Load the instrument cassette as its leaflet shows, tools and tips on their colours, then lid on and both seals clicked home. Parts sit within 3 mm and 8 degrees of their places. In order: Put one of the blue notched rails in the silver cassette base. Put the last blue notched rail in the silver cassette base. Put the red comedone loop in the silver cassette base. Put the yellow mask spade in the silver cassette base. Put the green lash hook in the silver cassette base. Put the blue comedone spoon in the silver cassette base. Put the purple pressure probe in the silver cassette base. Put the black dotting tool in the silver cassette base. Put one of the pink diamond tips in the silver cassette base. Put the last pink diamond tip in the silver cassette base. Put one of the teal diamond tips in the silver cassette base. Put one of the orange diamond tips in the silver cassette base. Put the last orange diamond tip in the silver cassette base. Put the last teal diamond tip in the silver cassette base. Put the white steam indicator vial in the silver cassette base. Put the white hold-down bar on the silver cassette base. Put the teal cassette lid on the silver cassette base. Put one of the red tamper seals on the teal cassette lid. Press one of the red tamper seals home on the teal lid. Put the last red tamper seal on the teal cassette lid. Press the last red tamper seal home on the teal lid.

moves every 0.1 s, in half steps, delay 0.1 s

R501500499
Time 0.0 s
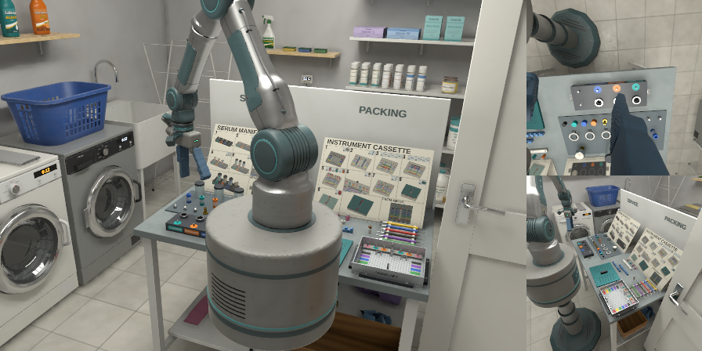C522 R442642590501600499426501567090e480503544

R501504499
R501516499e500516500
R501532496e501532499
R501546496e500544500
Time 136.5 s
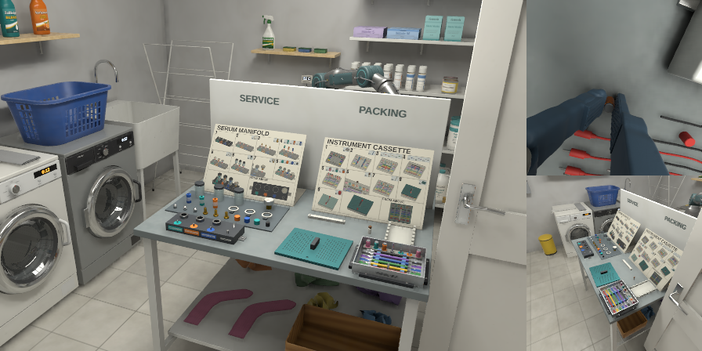C522 R671699730500600500406500535013e637591808

R467440513497504500500
R447418520496506502500
R432408527494508503500
R425402529494510503500
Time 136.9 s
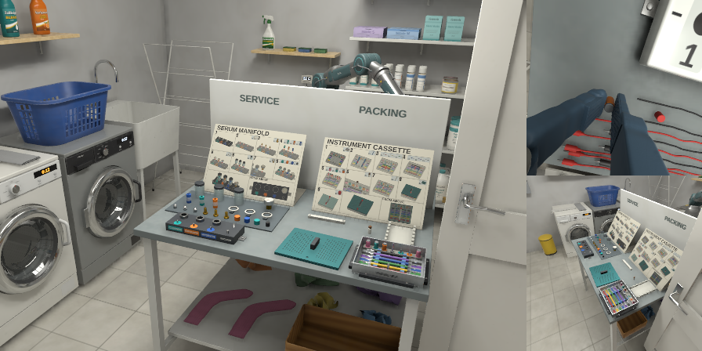C522 R663685733499600497408500539013e633577811

R422402529494510503500
R421404528494510503500
R422404529495510506500
R422404529495510506500
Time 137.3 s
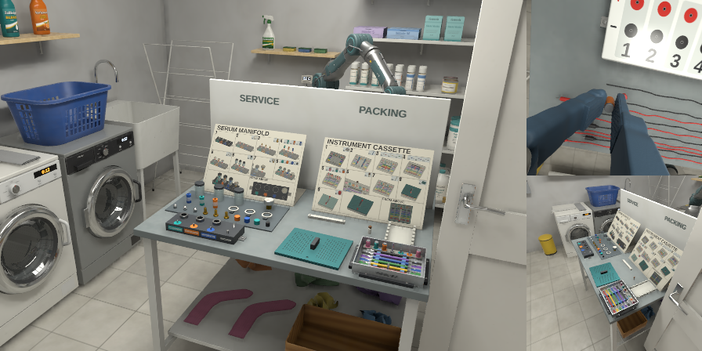C522 R647664739498600492411501545013e623555821

R424404531496510504500
R422404529496510504500
R422404529495510506500
R422404529495510506500
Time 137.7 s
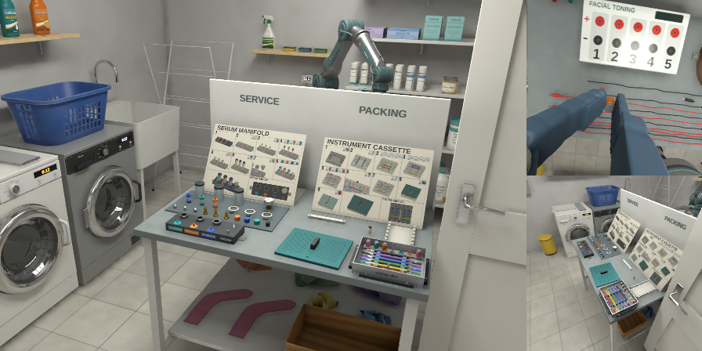C522 R631643745494599488414501551013e614539834

R422404529496510504500
R422404529496510504500
R422404529495510506500
R421402531495510506500
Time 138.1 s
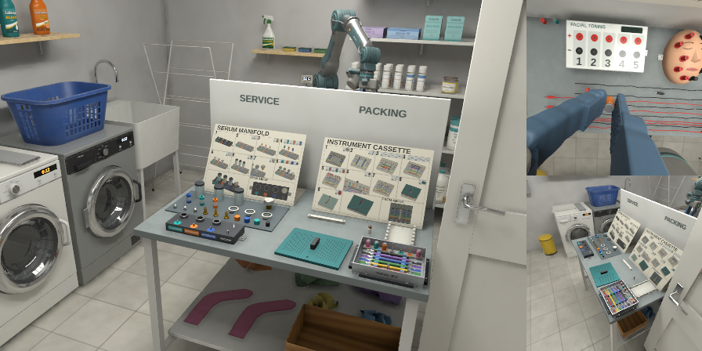C522 R615623751490598484418501557013e606528848

R422404529495510506500
R424406528496510507500
R428416526497510506500
R443440521496508504500
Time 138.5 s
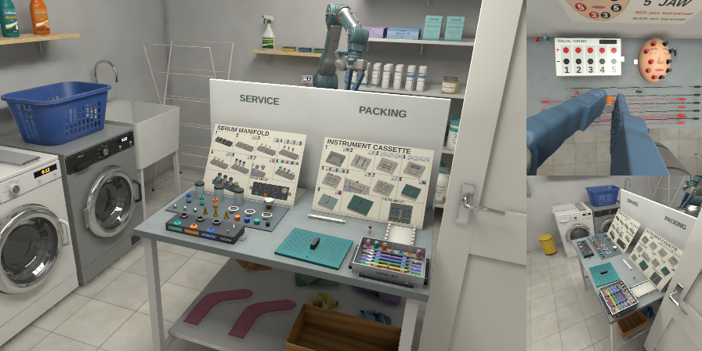C522 R599603757486597481422501563013e600522861

R458468516
R481490509500502503500
R493498505
R500500503
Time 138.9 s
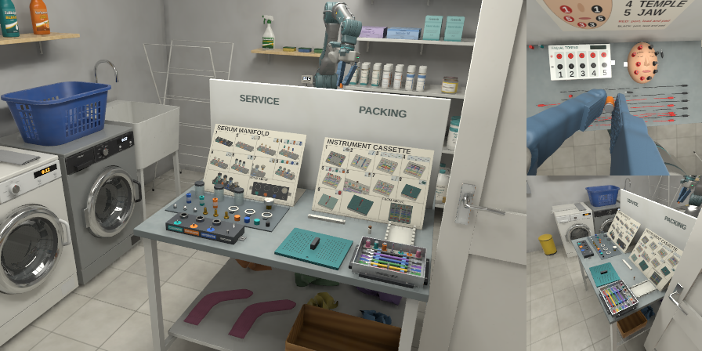C522 R591597760484597480424500565013e597520867

hold
hold
hold
R499524516501500499500
R499550531503502497500
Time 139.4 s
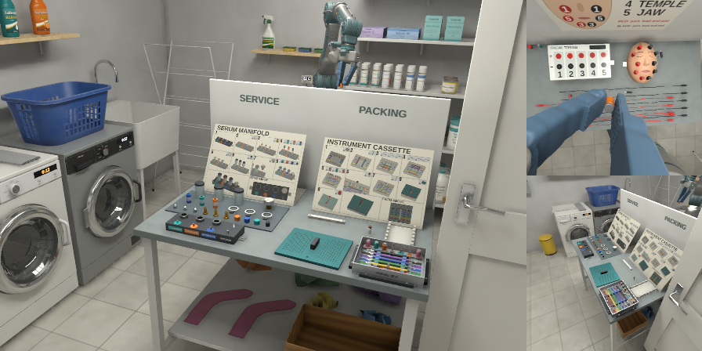C522 R592597760483597481424500565013e598520866

R500580548505502494500
R502600561508500494500
R501612568510500492500
R501614571510502492500
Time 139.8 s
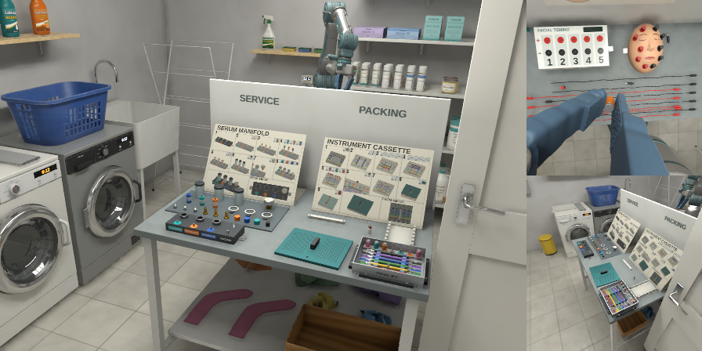C522 R592615770487598485424500565013e597519869

R498616571510502492500
R499616569511502491500
R501616571509502490500
R501616571508500491500
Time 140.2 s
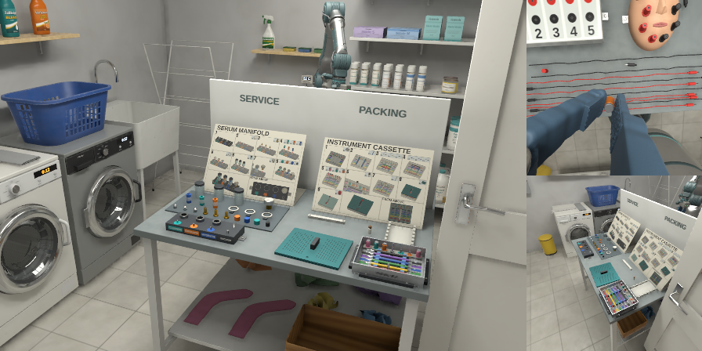C522 R592640785493600493425500567013e596520867

R499612569510500492500
R500606562510502492500
R501584544
R500558527503500497500
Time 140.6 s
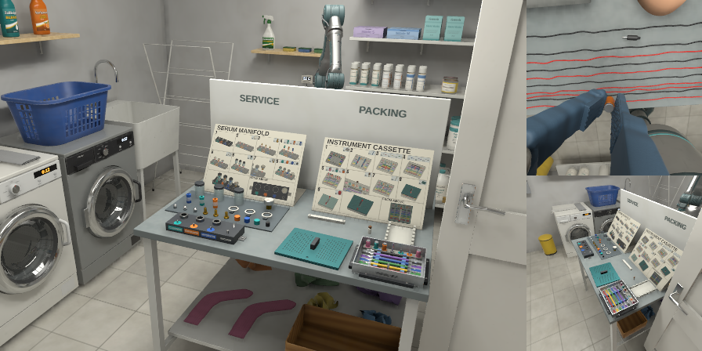C522 R592664798499600499426500567013e595523858

R499530513
hold
hold
hold
hold
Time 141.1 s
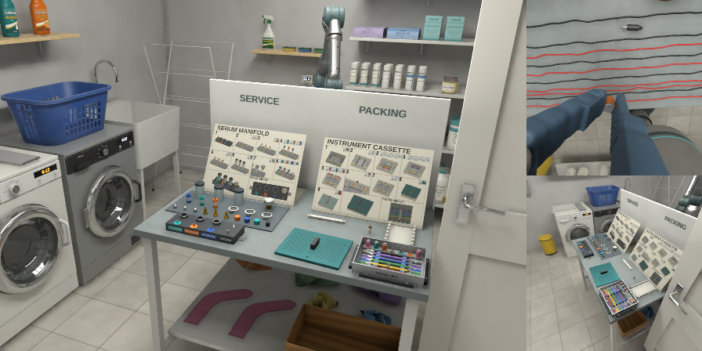C522 R592669800500600500426500567013e594525853

B497497499
B493492498
B487487497
B482481496
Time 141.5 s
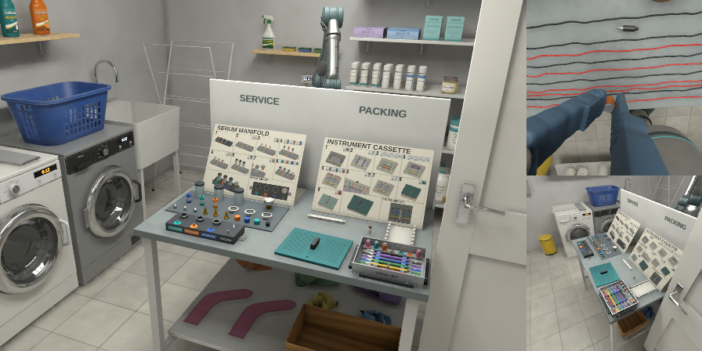C522 R589669801500600500426500567013e592525854

B476475495
B471470494
B467466493
B463462492
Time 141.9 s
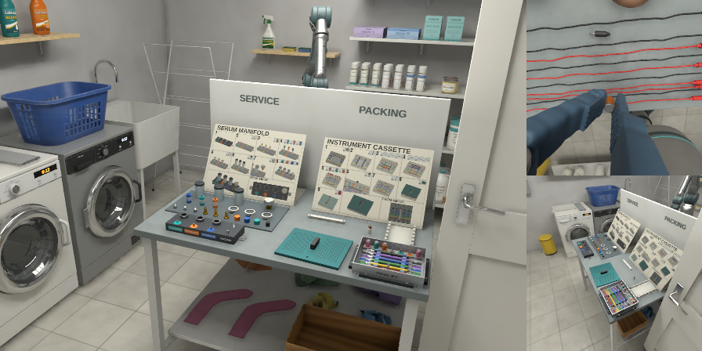C522 R573669806500600500427500568013e578525858

B459459491
B456455490
B454452489
B452450489
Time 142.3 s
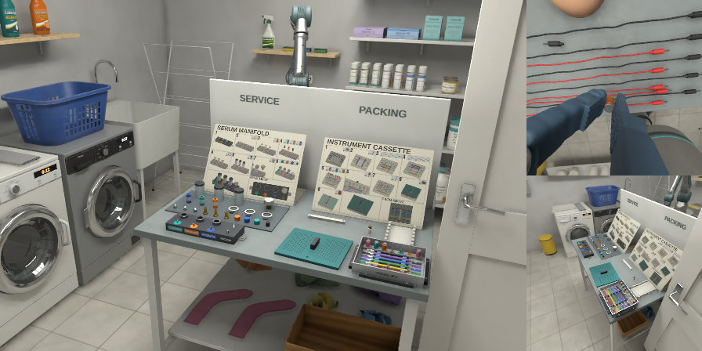C522 R546669814500600500429500570013e554525866

B450449489
B449448489
B449448489
B449448489
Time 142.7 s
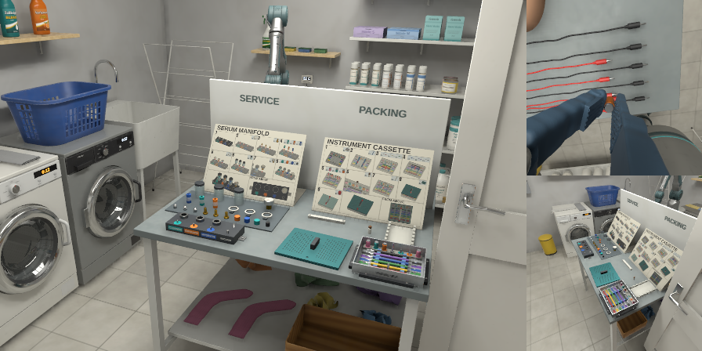C522 R514669825500600500431500573013e524525876

B450449489
B452451489
B454454489
B457457490
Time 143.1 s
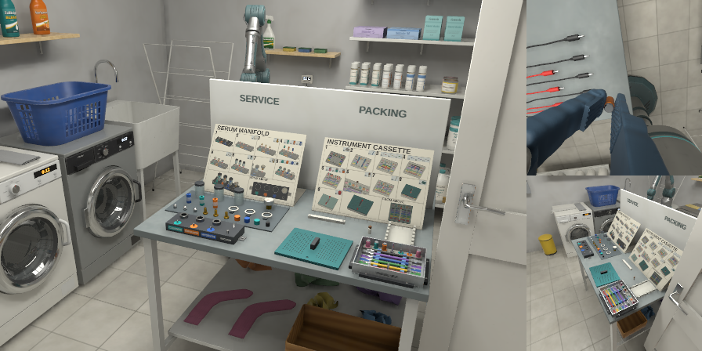C522 R482669837500600500434500575013e494525888

B461460491
B465463492
B469467493
B473472494
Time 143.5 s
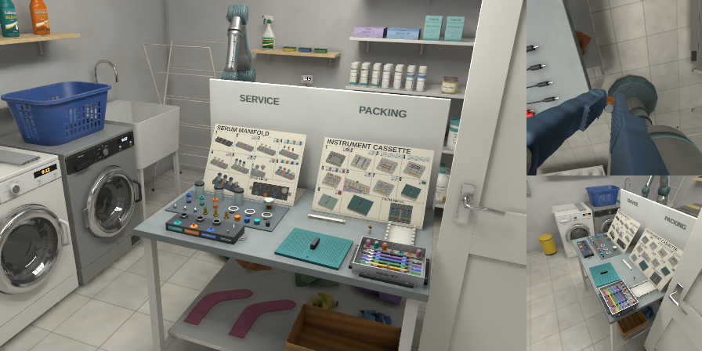C522 R459669847500600500436500577013e470525898

B478478496
B484484497
B489489498
B495494498
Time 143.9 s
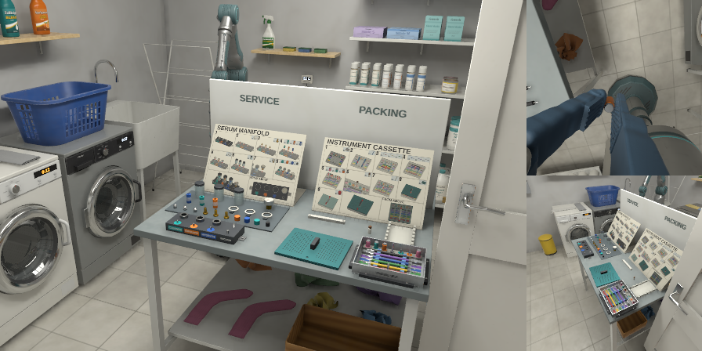C522 R446669853500600500437500577013e457525904

hold
hold
hold
hold
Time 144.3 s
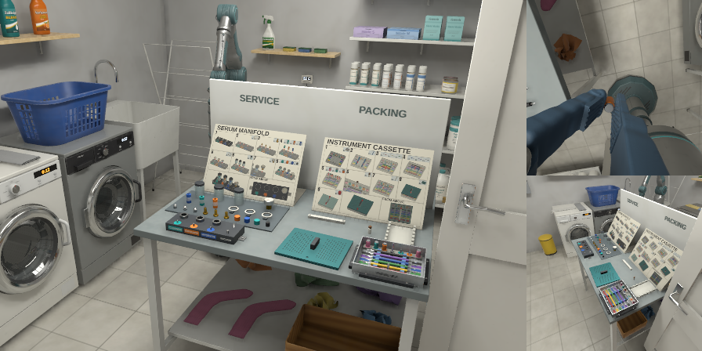C522 R445669853500600500437500578013e455525905

hold
B501498500
B503495501
B505493502
B508490502
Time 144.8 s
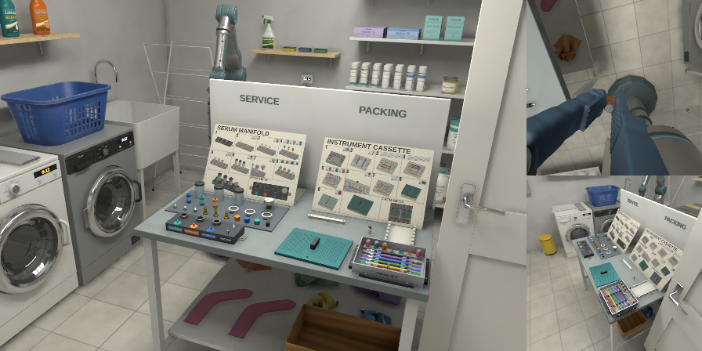C522 R444669852500600500437500577013e455525904

B510487502
B511484503
B513481503
B515478504
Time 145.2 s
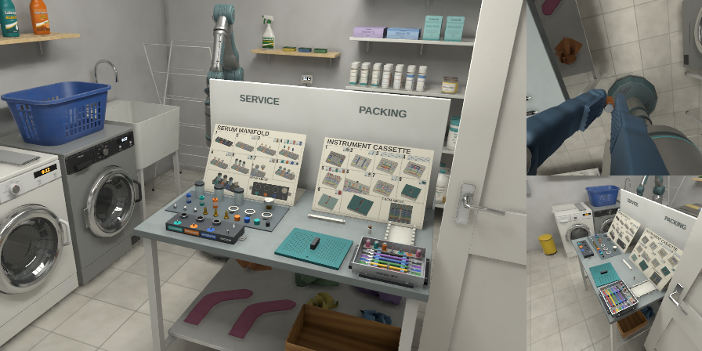C522 R441669846500600500436500577013e451525899

B517476504
B519474505
B521471505
B523468506
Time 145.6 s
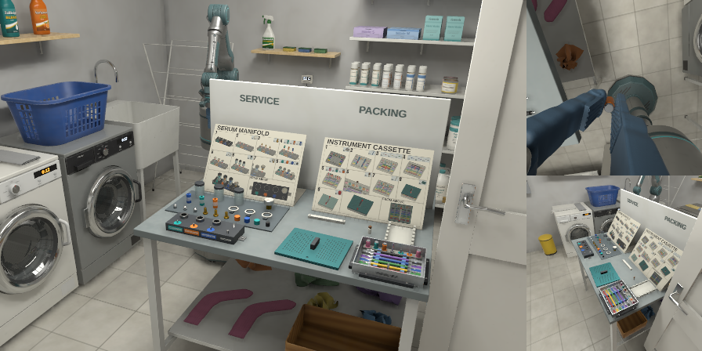C522 R435669835500600500435500576013e445525889

B525466506
B527463507
B528461507
B530459508
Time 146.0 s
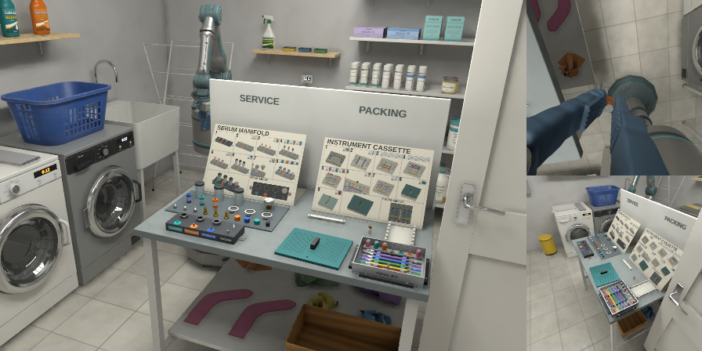C522 R426669820500600500434500575013e435525874

B531457508
B533454508
B534452508
B535451509
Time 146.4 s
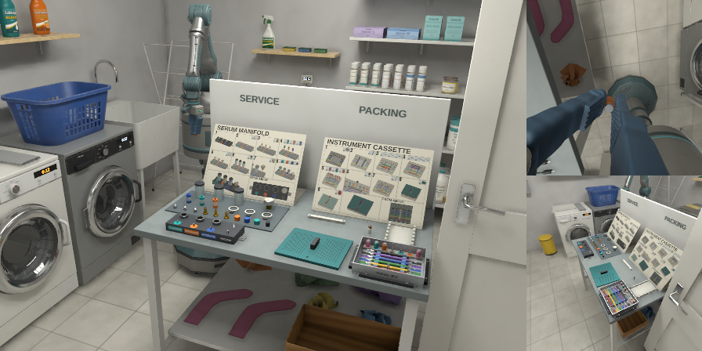C522 R415669800500600500432500573013e424525855

B537450510
B538448510
B539446510
B540444510
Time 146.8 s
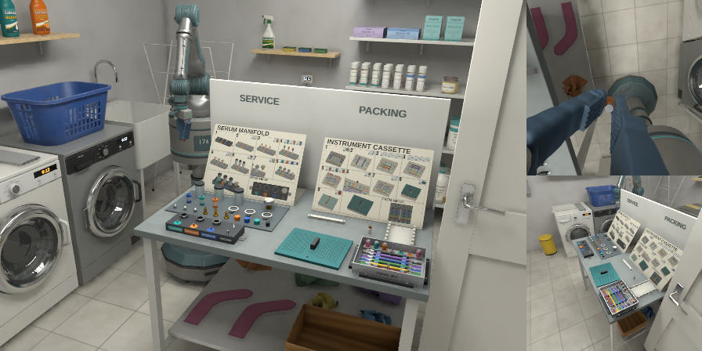C522 R404669777500600500430500571013e411525832

B542443510
B542442510
B543441511
B544440511
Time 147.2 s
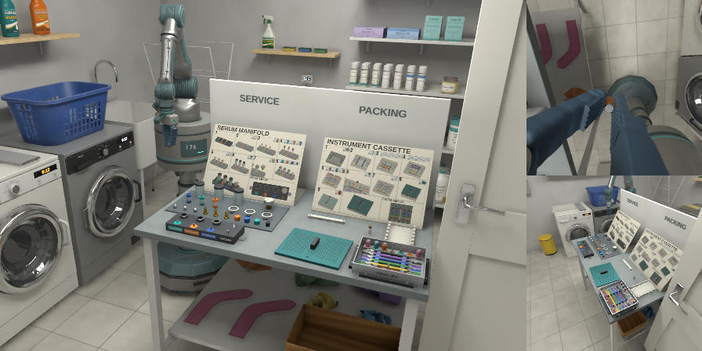C522 R392669751500600500428500569013e397525807

B544439511
B544438511
B545437512
B546437512
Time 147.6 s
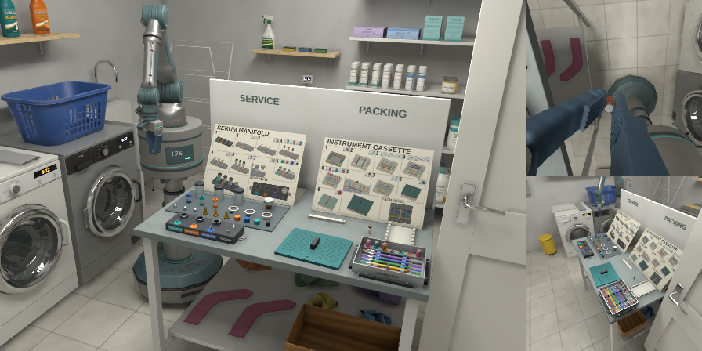C522 R380669722500600500425500567013e384525779

B546437511
B546437511
B546437512
B546437512
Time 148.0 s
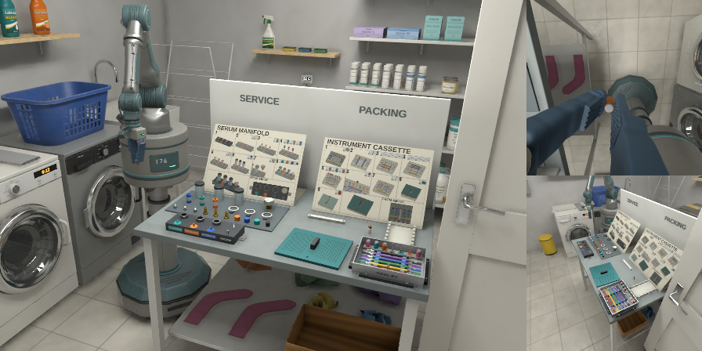C522 R369669692500600500423500564013e370525749

B546437511
B546437511
B545437511
B545438512
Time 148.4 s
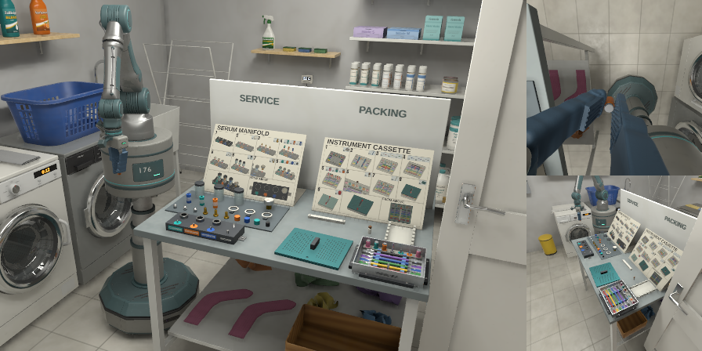C522 R358669662500600500421500561013e358525719

B544439511
B544440511
B543441511
B542442511
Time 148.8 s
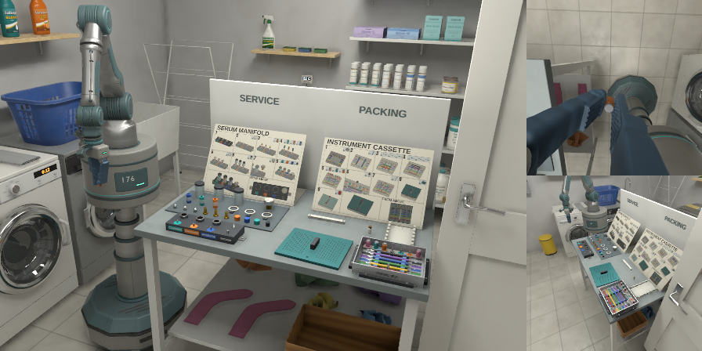C522 R349669633500600500419500559013e347525689

B541443510
B541444510
B540445510
B538447510
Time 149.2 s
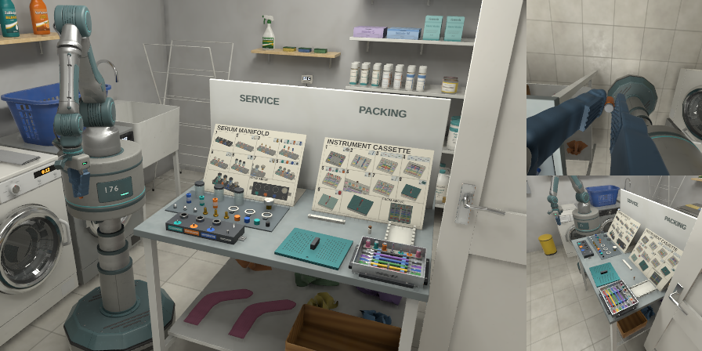C522 R342669605500600500417500556013e338525661

B537449509
B536451509
B535452509
B533454508
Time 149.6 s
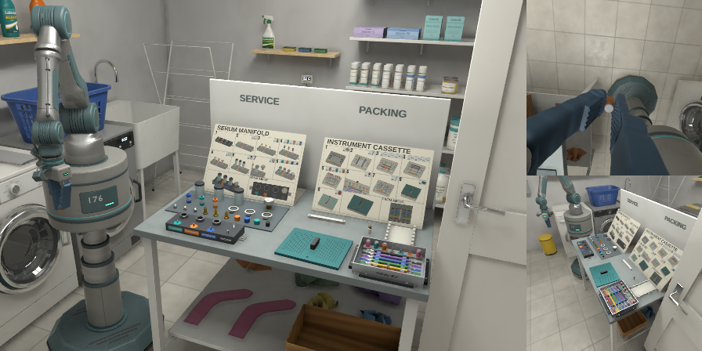C522 R336669580500600500416500554013e330525636

B531456508
B530459508
B528461507
B527463506
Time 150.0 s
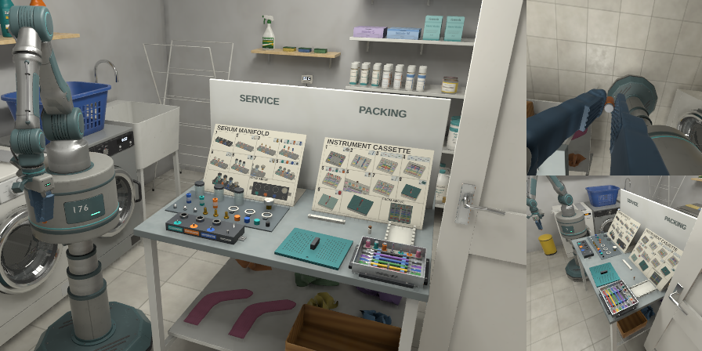C522 R331669559500600500415500552013e324525614

B525465506
B523468506
B521470506
B520473505
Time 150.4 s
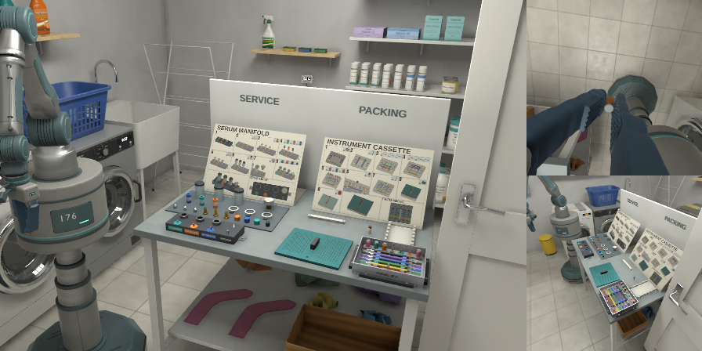C522 R328669543500600500414500550013e320525596

B518475505
B516478504
B513481503
B511484503
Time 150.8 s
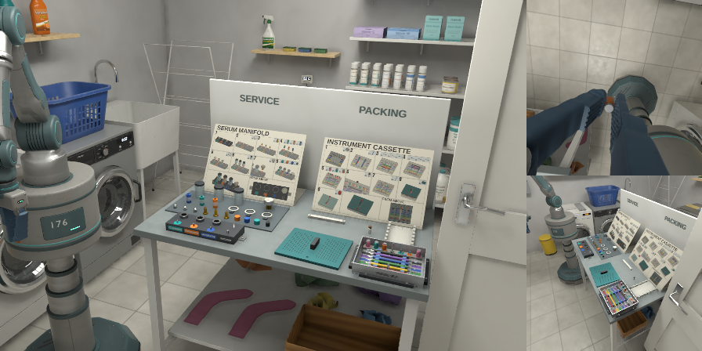C522 R326669531500600500413500549013e317525584

B510486503
B508489502
B506492501
B504495501
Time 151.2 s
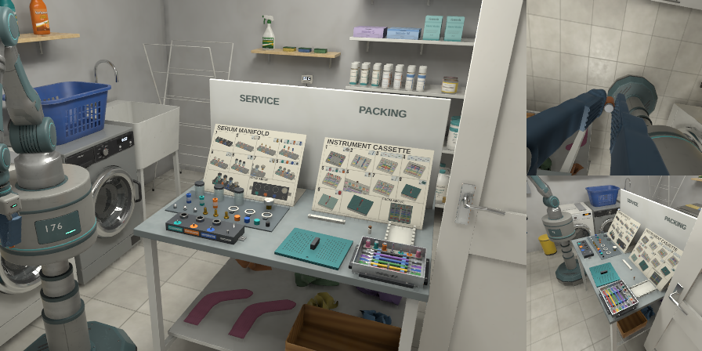C522 R325669524500600500413500549013e315525577

hold
hold
hold
B501499501
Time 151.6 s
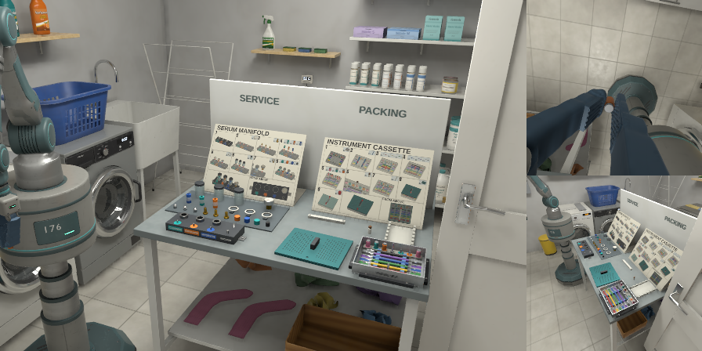C522 R325669523500600500413500548013e315525575

B504497505
B508494512
B514491519
B519487526
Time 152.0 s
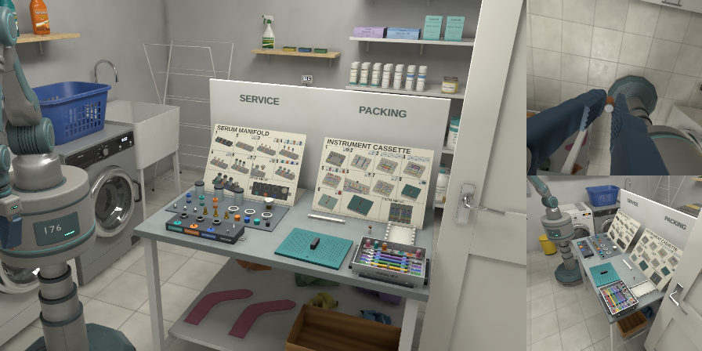C522 R327669521500600500411500546013e316525573

B523484533
B528481539
B533478545
B537475551
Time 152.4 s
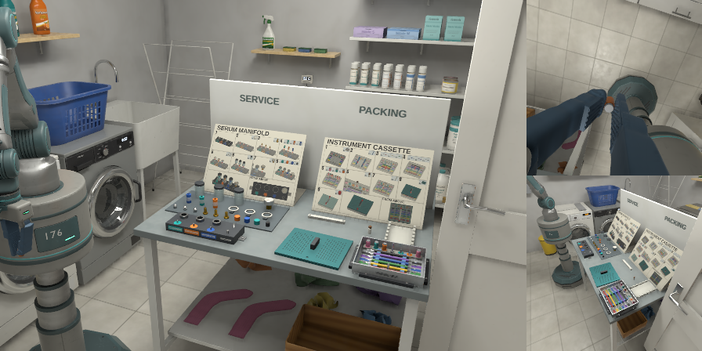C522 R339669511500600500407500537013e322525563

B541473557
B545471562
B549469566
B552467571
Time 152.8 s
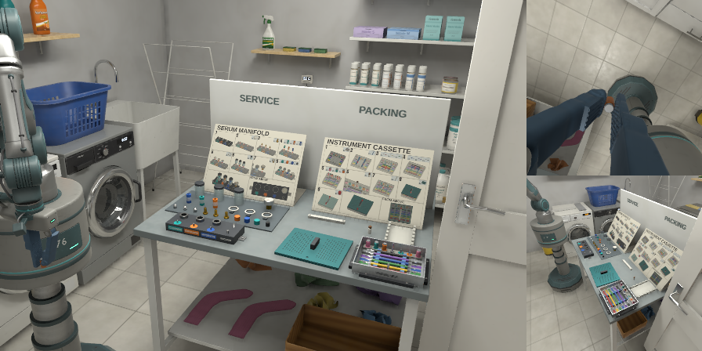C522 R362669498500600500402500520013e335525547

B555465575
B557463578
B559462580
B561462583
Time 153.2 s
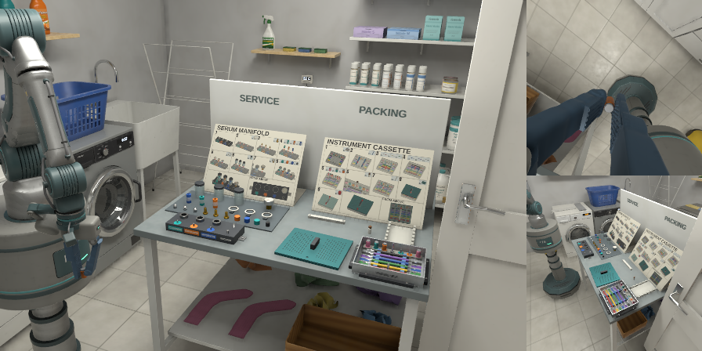C522 R393669487500600500400500498013e356525529

B563462585
B564461586
B564460586
B564460586
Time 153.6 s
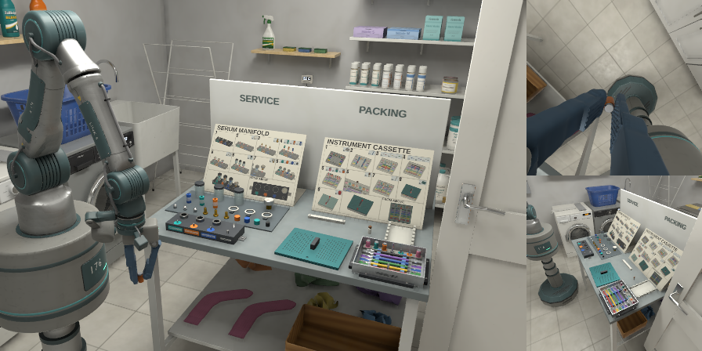C522 R431669484500600500404500473013e384525515

B563461586
B563461585
B561462583
B560463580
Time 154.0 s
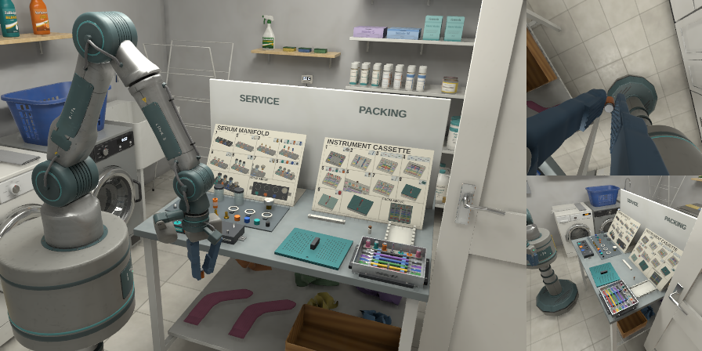C522 R468669489500600500414500450013e415525508

B558464578
B555465575
B552466571
B549468567
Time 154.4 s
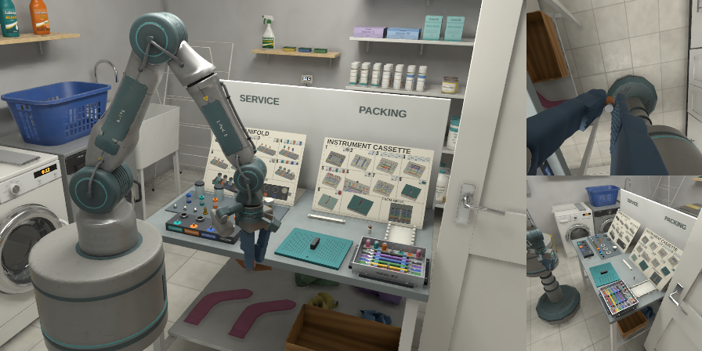C522 R500669503500600500427500431013e444525509

B545471562
B541473557
B537475551
B533478546
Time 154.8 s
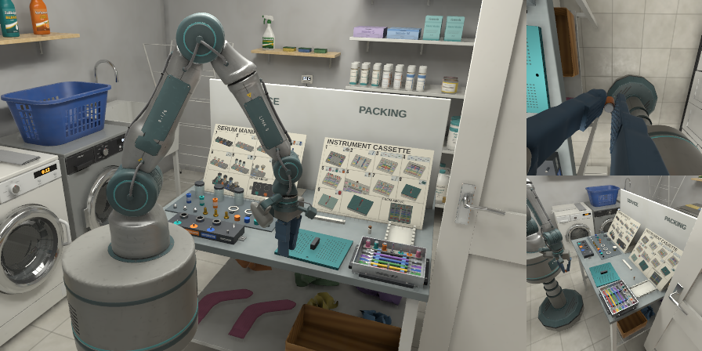C522 R521669518500600500441500419013e467525514

B529481540
B524484533
B519487526
B514490520
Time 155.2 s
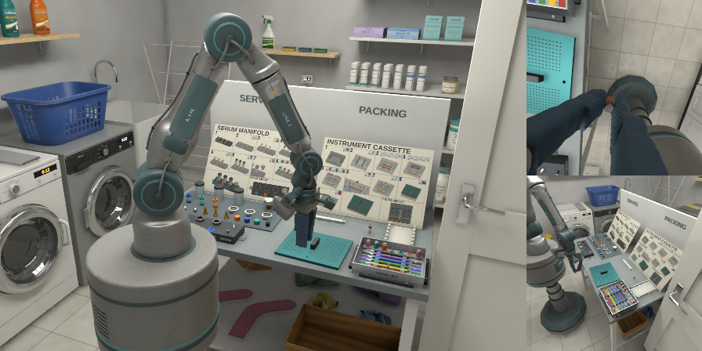C522 R534669529500600500450500413013e481525520

B509493513
B504497506
hold
hold
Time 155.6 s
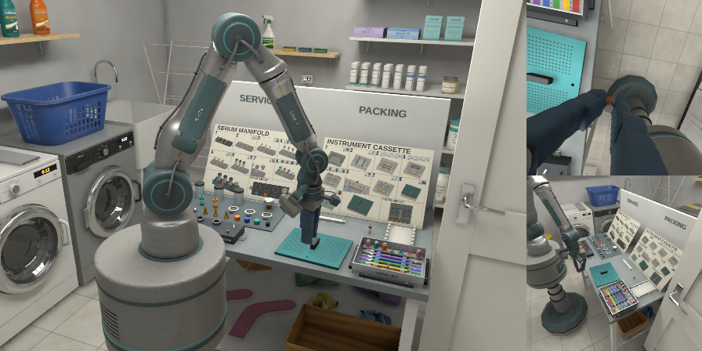C522 R537669533500600500453500412013e485525522

hold
R523506507501500499500
R549510517503498497500
R582516528504496498500
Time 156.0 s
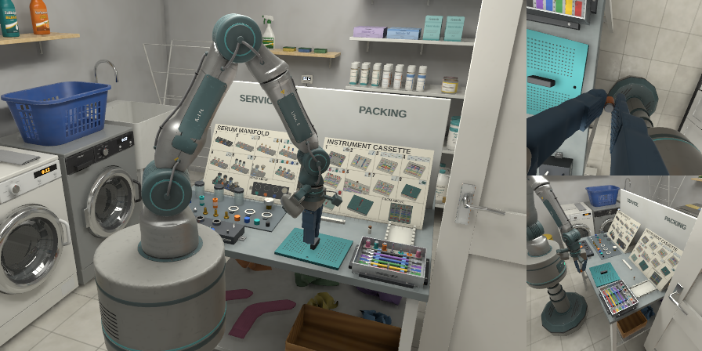C522 R540670534501600501453501412013e486526523

R605520536506496497500
R620524541507496495500
R621524542508494494500
R623524543508494494500
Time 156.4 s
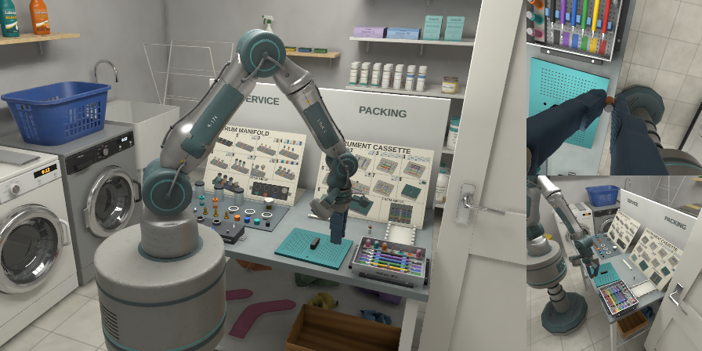C522 R563674542502600504456505410013e500535526

R624522542508494494500
R624522542508496494500
R622524541508496494500
R623524543508494494500
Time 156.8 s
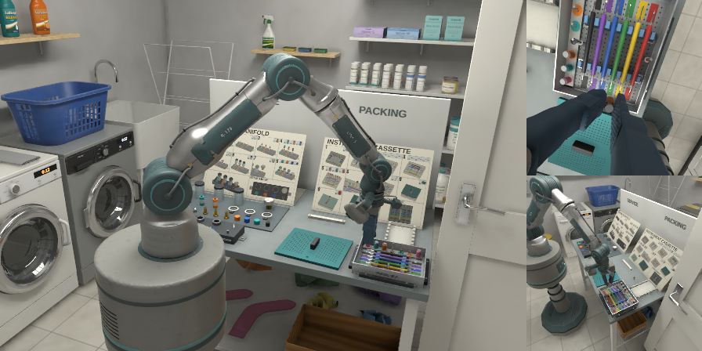C522 R590679550504599510460511409013e516549529

R623524543508494494500
R618524542508496494500
R611526538508496494500
R582528528
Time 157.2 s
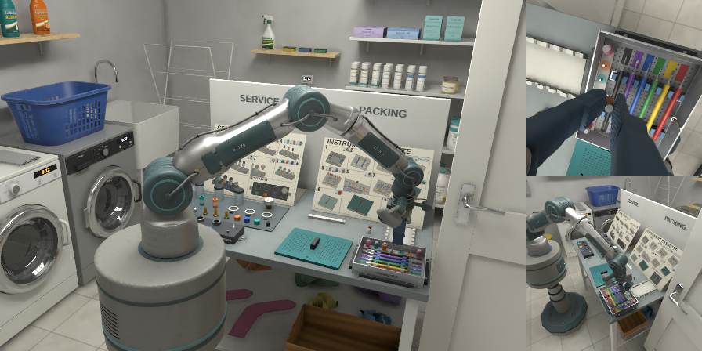C522 R615685559506599515464516408013e530569532

R552526517504498496500
R522514509
R506504503
hold
